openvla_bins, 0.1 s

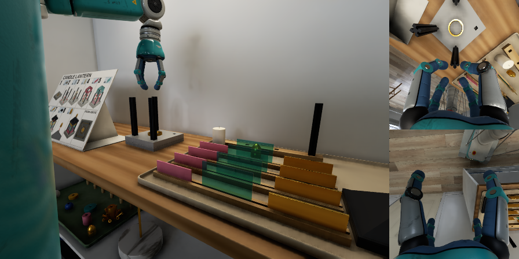R 369 -40 -124, 0 98 21, -15 -21 97, 126, tips 0 -73 123, 72 0 123, 0 72 123, -72 0 123. L -134 -135 536, -3 98 18, 58 -13 80, 36, tips 0 25 123, 24 0 123, 0 -24 123, -24 0 123. Base. Head 51 12. Camera 986, 0 -98 -21

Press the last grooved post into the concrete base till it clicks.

128 128 128 128 128 128 255 128 128 128 128 128 128 128 128 128 128 128 128 128 128 128 128 128 128 73 128 128 128 128 128 128 128 128 128 128 128 128 128 128 128 128 128
